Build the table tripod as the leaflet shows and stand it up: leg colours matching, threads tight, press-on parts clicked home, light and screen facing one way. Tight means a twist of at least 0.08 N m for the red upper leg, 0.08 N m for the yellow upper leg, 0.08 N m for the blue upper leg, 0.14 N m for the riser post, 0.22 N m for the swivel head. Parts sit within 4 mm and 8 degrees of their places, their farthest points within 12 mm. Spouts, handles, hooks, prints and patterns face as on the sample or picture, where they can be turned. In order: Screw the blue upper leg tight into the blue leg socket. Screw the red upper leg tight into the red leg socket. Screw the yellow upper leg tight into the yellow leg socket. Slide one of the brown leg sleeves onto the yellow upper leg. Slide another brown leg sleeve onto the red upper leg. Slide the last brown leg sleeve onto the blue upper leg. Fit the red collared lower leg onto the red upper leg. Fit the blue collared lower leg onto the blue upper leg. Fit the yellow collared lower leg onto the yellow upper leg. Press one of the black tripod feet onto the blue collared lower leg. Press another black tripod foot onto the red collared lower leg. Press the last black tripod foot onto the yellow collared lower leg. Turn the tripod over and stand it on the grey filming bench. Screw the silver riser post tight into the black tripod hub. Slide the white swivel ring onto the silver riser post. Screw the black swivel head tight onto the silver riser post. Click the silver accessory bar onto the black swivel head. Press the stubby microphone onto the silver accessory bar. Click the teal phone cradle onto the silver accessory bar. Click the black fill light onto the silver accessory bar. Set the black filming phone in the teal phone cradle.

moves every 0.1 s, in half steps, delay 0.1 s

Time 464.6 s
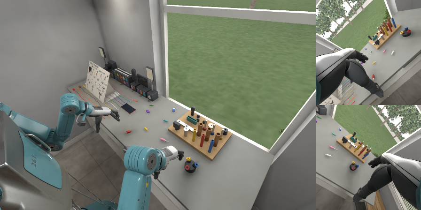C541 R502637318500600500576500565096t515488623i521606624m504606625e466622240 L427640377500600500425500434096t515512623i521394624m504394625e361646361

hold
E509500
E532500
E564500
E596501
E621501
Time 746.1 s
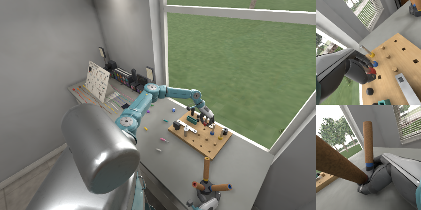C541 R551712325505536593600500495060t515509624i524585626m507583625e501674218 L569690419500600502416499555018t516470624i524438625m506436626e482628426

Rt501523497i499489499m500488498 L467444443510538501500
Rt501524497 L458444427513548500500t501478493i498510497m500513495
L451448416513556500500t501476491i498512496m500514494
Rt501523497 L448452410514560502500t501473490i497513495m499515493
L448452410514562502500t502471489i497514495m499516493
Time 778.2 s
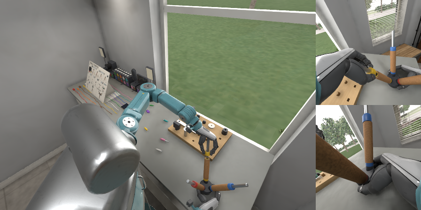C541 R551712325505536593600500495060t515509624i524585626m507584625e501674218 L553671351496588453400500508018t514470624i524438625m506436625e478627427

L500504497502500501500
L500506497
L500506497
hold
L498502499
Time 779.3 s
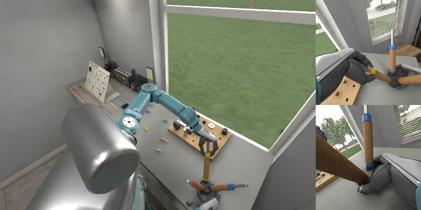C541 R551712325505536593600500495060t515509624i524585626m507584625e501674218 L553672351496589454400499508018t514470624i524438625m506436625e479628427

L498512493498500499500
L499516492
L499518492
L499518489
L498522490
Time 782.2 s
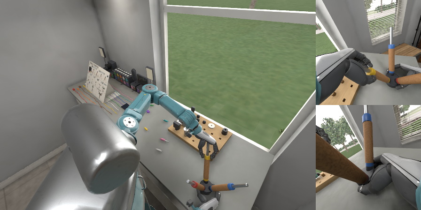C541 R551712325505536593600500495060t515509624i524585626m507584625e501674218 L553675349497588453400500508029t515476624i524432625m505431625e480629427

hold
hold
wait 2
L500498503
L500492506
L502480510
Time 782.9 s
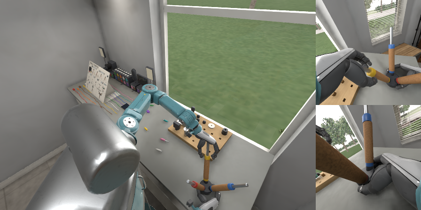C541 R551712325505536593600500495060t515509624i524585626m507584625e501674218 L553675349496588453400500508041t515481624i524425625m506426625e480629427

L501470514
L502458523
L504446530
L504442535500498500500
L504444541502498501500
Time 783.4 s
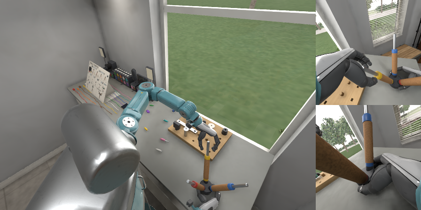C541 R551712325505536593600500495060t515509624i524585626m507584625e501674218 L553666354497588453400500508041t515481624i524425625m506426625e476626428

L508458552504496501500t501494500i500502500m500502500
L512478560507492501500t500498500i500501500m500501500
L517502572511486502500t501493499i500503499m500503499
L520522584515482505500t500502500i501500500m500500501
L524540592517480504500
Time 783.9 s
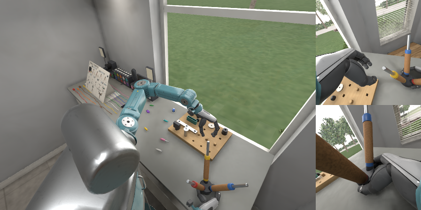C541 R551712325505536593600500495060t515509624i524585626m507584625e501674218 L556657369499591458400499501035t515477624i524427625m506427625e471622429

L526552599519478503500i500499501m500499501
L527558603520476504500
L529558601520476504500
L529558599520478504500
Rt501519498i499491500m499490498 L527558600520478504500
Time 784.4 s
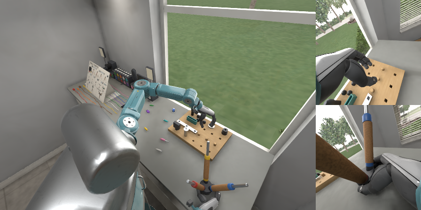C541 R551712325505536593600500495060t515509624i524585626m507584625e501674218 L564672399502597475403496478038t515480624i524427626m506427626e470622429

L527558600520476504500
L527558597520476504500
L527558592519478503500
Rt502521498m500489498 L523558583517480502500e531518492
L519550567514484502500e529512491
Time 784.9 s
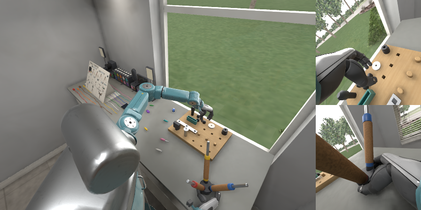C541 R551712325505536593600500495060t515509624i523585626m506583625e501674218 L571688426501600492409498458038t515480624i524427626m506427626e476627428

Ri500490499 L518538550511488502500
L511530530507492501500
L505522515
Rt501520498i499491500m500490499 L502510507503500500500
hold
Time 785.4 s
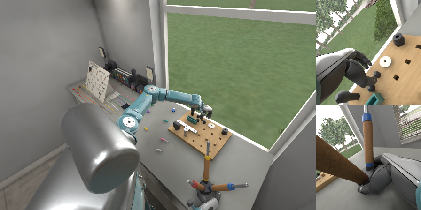C541 R551712325505536593600500495060t515509624i524585625m507583625e500674218 L574697436500600499413500451038t515480624i524427626m506427626e482631426

Rt501518499i499492500m500491499
hold
Rt501519498m499490498 L500502500
Rt501521497i499491499m499489498 L501506498
Rt501523497i499490499 L501514498498498499500
L501524498
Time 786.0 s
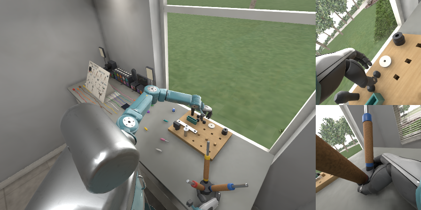C541 R551712325505536593600500495060t515509624i524585625m506583625e500674218 L574698436500600500413500451038t515480624i524427626m506427626e482631426

Rt501521498 L500530500
L500530500
Rt501519498i500492500m500490498 L500528497t500498501i500504500m500504500
L498518499t500496501i500506500m500506500
Rt501518499m500491499 L500508500t500495500i500506500m500506500
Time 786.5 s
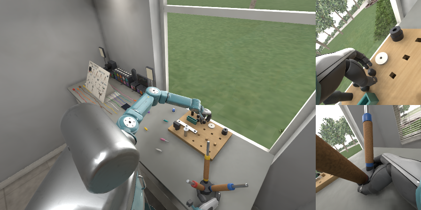C541 R551712325505536593600500495060t515509624i524585625m507583625e500674218 L574705436500600500413500450035t515479625i524429626m506429626e483633425

Lt500494500i500506500m500506500
Lt500494500i500506500m500506500
Rt501520498i499491500m500490499 Lt500495500i500506500m500506500
Rt501523497i499490499m500489498 Lt500495500i500506500m500506500
Rm499488498 Lt500499499i500507499m500501499
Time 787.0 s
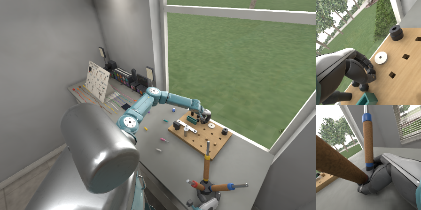C541 R551712325505536593600500495060t515509624i524585626m507584625e500674218 L574706436500600500413500450019t515472625i524438626m506438626e484634425

Lt500495499i500503499m500503499
L500498500t501489497i499503498m500504498
Rt501521498i499490500m500489498 L500494500t501486497i499503499m500505498
Rt501520498i499491500 L500482500t501488497i499505499
Rm500490498 L500472500i499506498m500506498
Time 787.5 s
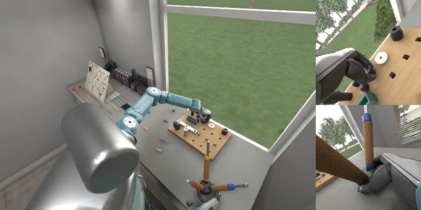C541 R551712325505536593600500495060t515509624i524585625m507583625e500674218 L574705436500600500413500450016t515470625i524439626m507439626e483633425

L500466500
Rt501521497m500489498 L500464500t501489497
L500470500
L502480501t501488496m499506497
L500490500
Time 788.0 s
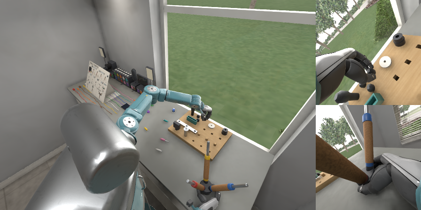C541 R551712325505536593600500495060t515509624i524585626m507583625e500674218 L574696436500600500413500450016t515470625i524440625m507439626e482631426

Lt501487496i498506498
Rt501519498m499490498 L500500500t501487497
Rt501518499i499492500 Li499507498m500506498
Rt501517499m500491499 L501500498
L501496490t501486496
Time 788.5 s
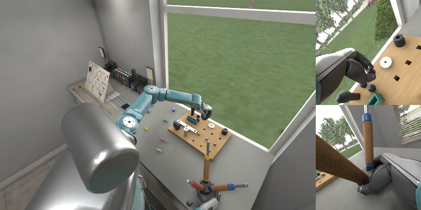C541 R551712325505536593600500495060t515509624i523585626m506583625e500674218 L574696436500600500413500450016t516470624i524440625m506439625e481631426

Rt501521498i500491500m500490499 L502492476502502501500m500507497
Rt501523497i500490499m500489498 L504484459502506504500
Rt501524497 L504478440502508507500t501486496i498508498
Rt501523497 L505472420502510510500
Rt501522497 L508466404502512510500t501485496
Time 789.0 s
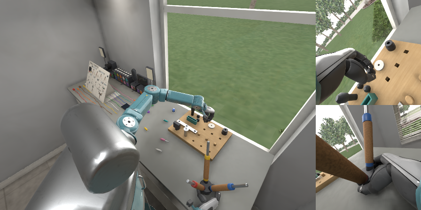C541 R551712325505536593600500495060t515509624i524585625m507583625e500674218 L575692425497600501411498454015t516470624i524440626m507439625e483631426

Rt501521498i499491500 L509462394504514511500
Rt501519498m499490498 L509460392502514513500e547500480
Ri499492500 L510460390502514513500e555498473
Rt501518498 L510460390504514511500e560498467
Rt501519498 L509460389504514511500
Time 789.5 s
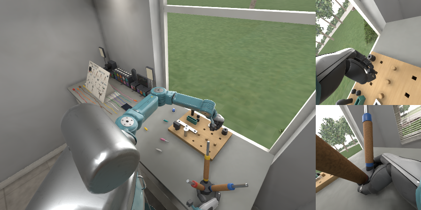C541 R551712325505536593600500495060t515509624i524585626m506583625e500674218 L577681397487599505407489465015t516470624i524440626m507439625e493631421

L509460389501514511500
L509460389501514511500
L509460389502514513500
L510460390502514513500
Rt501520498i499491500 L510460390504514511500e564480426
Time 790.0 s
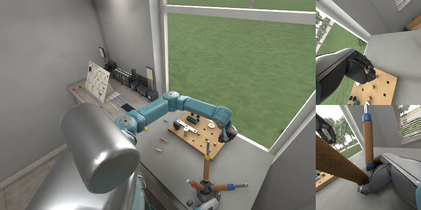C541 R551712325505536593600500495060t515509624i524585626m506583625e500674218 L579670367477597510405480477015t516470624i524440626m507439625e511630408

L509460389504514511500e559472422
L509460389502514510500
L509462389501514511500
Rt501523497i499490499m500489498 L507460390502514513500
Ri499489499 L507460390504514511500
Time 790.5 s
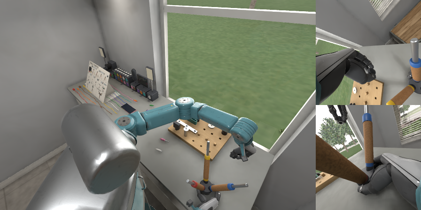C541 R551712325505536593600500495060t515509624i523585626m506583625e501674218 L581659337469594516405470489015t516470624i524440626m507439625e527624385

L509460392502514510500
Rt501522497i499490499 L507466397502514510500e515462394
L503474408503512508500e503456405
Rt501520498i500491500m500490499 L500486429502510507500e500468421
Rt501519498i500492500 L498496448500508506500e496486446
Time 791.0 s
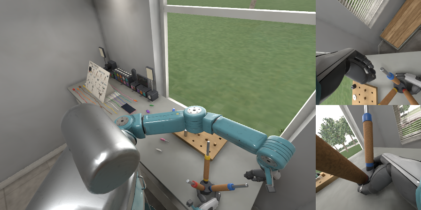C541 R551712325505536593600500495060t515509624i523585625m507583625e501674218 L582650310462590523408461500015t516470624i524440626m507439625e533615356

Rt501518499m500491499 L495508469
L493514486500502500500
Rt500518498 L494512498
Rt501520497i499491499m499490498 L496510502
Rt501522497i499490499m499489498
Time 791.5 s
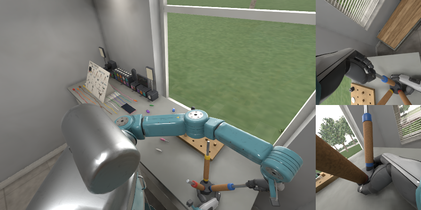C541 R551712325505536593600500495060t515509624i524585626m507584625e501674218 L581652305461589524409460502015t516470624i524440626m507439625e533614349

hold
Rt501521498i499491500
Rt501519498m500490498
Rt501517499i499492500m500491499 L499502502
hold
L499504502499500502500
Rt501520498 L497506503497498500500
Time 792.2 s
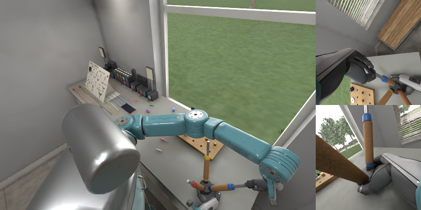C541 R551712325505536593600500495060t515509624i523585626m507583625e501674218 L580653305461589524409460502015t516470624i524440626m507439625e533615350

Rt501522497i499491499m500490498 L495506503
Rm500489498 L497506503
L497506503
Rt501520498m500490498 L499506502
Rt501518498i500492500 L499504502
